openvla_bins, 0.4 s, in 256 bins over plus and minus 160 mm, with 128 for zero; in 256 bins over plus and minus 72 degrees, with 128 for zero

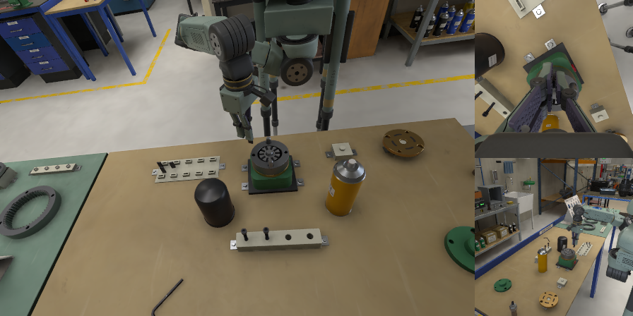R 24 -70 643, 14 65 75, 52 -69 50, 3. Base. Camera 600, -15 -65 -75

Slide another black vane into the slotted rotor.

148 140 130 129 132 132 0 128 128 128
